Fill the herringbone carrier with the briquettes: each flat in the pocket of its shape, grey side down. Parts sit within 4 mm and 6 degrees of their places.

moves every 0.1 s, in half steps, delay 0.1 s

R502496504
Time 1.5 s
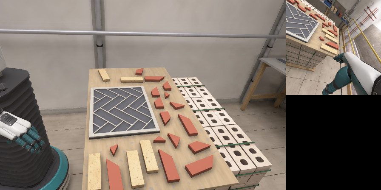C535 R411635363500600500600500492096t515488623i521606624m504606625r487607622l472604602e309598343

hold
R502498502i501500500r500489501l500498501
R502498502i502500500m501500500r500458494l502476507
Ri502500500m502500500r502437467l506446496
Rr503450448l507439468
Rl505462455
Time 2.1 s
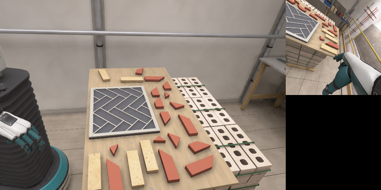C535 R411635363500600500600500492096t515488623i523605624m505606625r489549602l476561605e309598343

Rl501490465
Rl500501487
Rr500501495l501500495
R502490502l501501497e502510502
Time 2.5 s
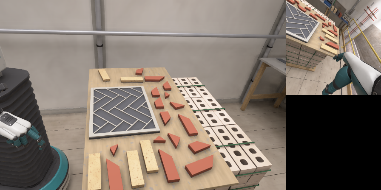C535 R411635363500600500600500492096t515488623i523606624m506606625r490539570l478538563e309598343

R502476502r500500498l501500498e505524508
R502458504r500500499l500500499e509522513
R502448504l500500499e511508513
R502448504e511494511
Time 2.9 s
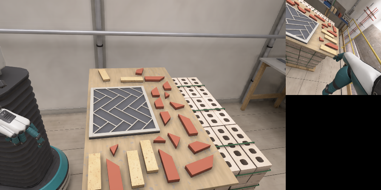C535 R411630363500600500600500492096t515488623i523606624m506606625r490540567l479539561e310601345

R502458504e507490511
R502470502e503486510
hold
hold
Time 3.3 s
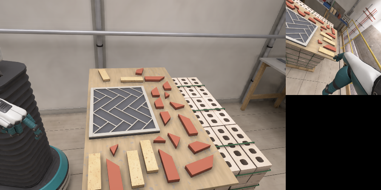C535 R411621363500600500600500491096t515488623i523606624m506606625r490540566l479539560e312599347

R502502504
hold
hold
B500500501
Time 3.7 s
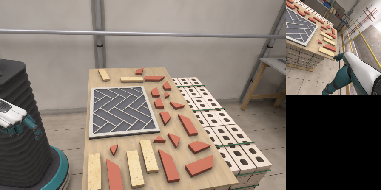C535 R411621363500600500600500492096t515488623i523606624m506606625r490540566l479539560e312600348

B503500507
B507501516
B511501526
B516502537
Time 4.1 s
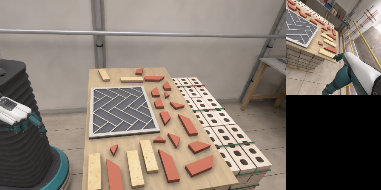C535 R417621368500600500600500496096t515488623i523606624m506606625r490540566l479539560e320600348

B520502547
B523503555
B526504562
B529505569
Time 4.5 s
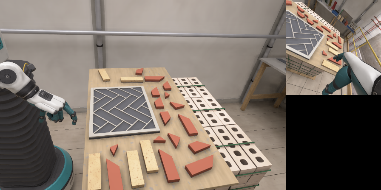C535 R442621386500600500599500511096t515488623i523606624m506606625r490540566l479539560e349601352

B531505574
B533505579
B534505581
B535505583
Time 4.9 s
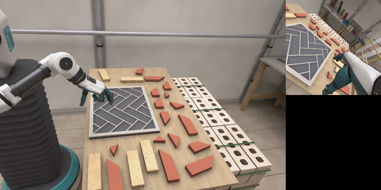C535 R471621421500600500594500534096t515488623i523606624m506606625r490540566l479539560e388601366

B534506583
B534506582
B533505579
B531504574
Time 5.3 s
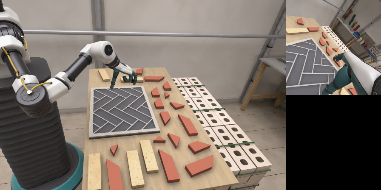C535 R493621463500600500583500555096t515488623i523606624m506606625r490540566l479539560e425601390

B529504569
B526504562
B523504554
B519503546
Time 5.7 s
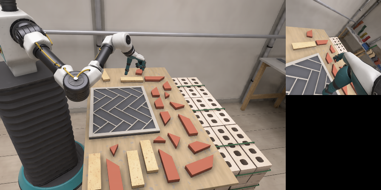C535 R503622499500600500572500570096t515488623i523606624m506606625r490540566l479539560e449600414

B515502537
B511501527
B507500517
hold
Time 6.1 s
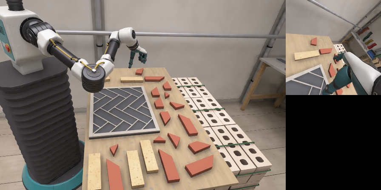C535 R505621516500600500565500576096t515488623i523606624m506606625r490540566l479539560e459600427

hold
hold
hold
hold
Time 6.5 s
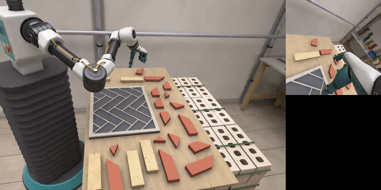C535 R504621515500600500565500576096t515488623i523606624m506606625r490540566l479539560e459600427

hold
R512500503500506500500t500506501i500491501m500493500
R524502500500512500500t500512501i500485501m500488500
R538508499500518500500t500514501i501486500m500488500
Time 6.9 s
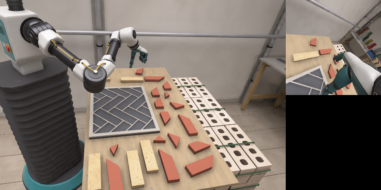C535 R507622515500600500568500573089t515494624i523596626m506599625r490540566l479539560e459605430

R548514500500522500500t500513500i501489500m500488500
R562526499500528500500t500513500i500488500m500488500
R575538496498534498500t500512500i500494500m500488500
R581548494498538498500t500506500i500495500m500495500
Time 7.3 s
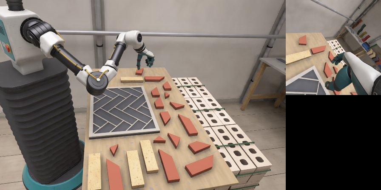C535 R520627515499600501582500558057t515511624i524582625m506584625r490540566l479539560e457619445

R581556494498540498500t500504500i500497500m500495500
R583562492498540498500m500498500
R583568492498540498500t500510499i499494500m500494499r500500498l500501498
R583572492500540498500t500503500i500498500m500498500r500500499l500501500
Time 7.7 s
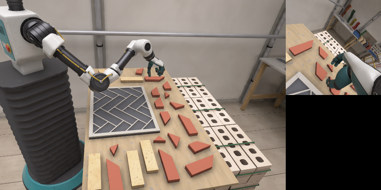C535 R538641513499600500595501533047t515516624i524578625m506579625r490540566l479539559e456626463

R579574492500538498500t500498500i500501500m501500500r500500501l500500501
R573570491498536496500r500500501
R565564493498532496500t500497500m500501500
R551552494498526496500
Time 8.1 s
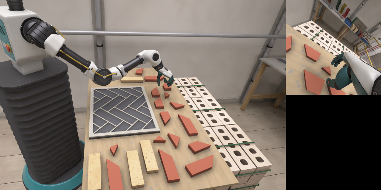C535 R554657512498600500600501508049t515515624i524579625m507579625r490540566l479539560e457624478

R535536495498518496500
R516516497
R504502496500504498500
hold
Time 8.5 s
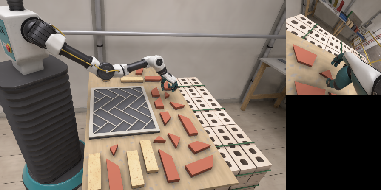C535 R559662512499600500600501500049t515515624i524579625m506579625r490540566l479539560e459620484

hold
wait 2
R496494500
R494492500
R494492500
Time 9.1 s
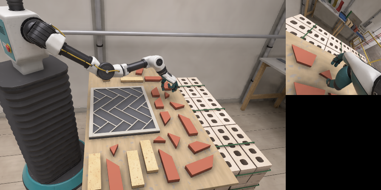C535 R559662512500600500600500499049t515515624i524579625m506579625r490540566l479539560e459621483

hold
hold
R496508498t500505500i500495500m500495500
R494524496500498498500
R494534496t500505500i500495500m500495500
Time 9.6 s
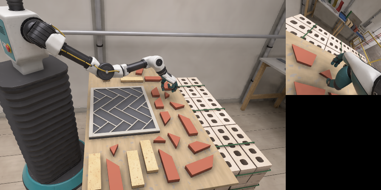C535 R558664511500600500600500500042t515518624i524575625m506575625r490540566l479539560e458622483

R496532498t500504500i500495500m500495500
R496522500t500504500i500495500m500495500
R496514500t500504500i500495500m500495500
Rt500504500i500495500m500495500
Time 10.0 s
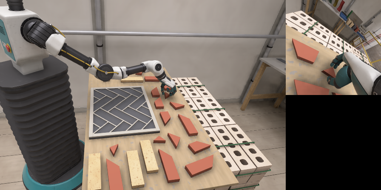C535 R558670511500600500600500500031t515523624i524569625m506569625r490540566l479539560e457622483

Rt500504500i500495500m500495500
Rt500504500i500495500m500495500
R496496498t500504500i500495500m500495500
Rt500502500i500494500m500495500
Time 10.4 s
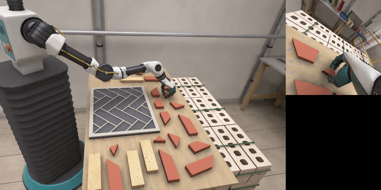C535 R558671511500600500600500500022t515526625i524564626m506564626r490540566l479539560e457622483

Rt500504499i500498499m500498499l500500499
Rt501513497i499495498m500496498r500500498l500500498
Rt502521494i498492497m500493496r500500497l501500497
R496494500t502522493i498490497m500491496r500500497
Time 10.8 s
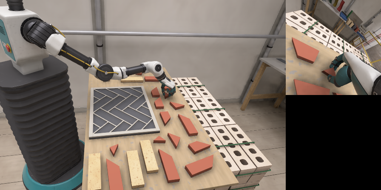C535 R558671511500600500600500500019t516528624i524563625m506563625r490540564l479539558e457622483

R496480500t502522493i498488496m500490496r500500497l501501497
R496466500t501521493r500500497
R490448501500498500500r500500497l500500498
R480440502502494500500r500500497l500500498
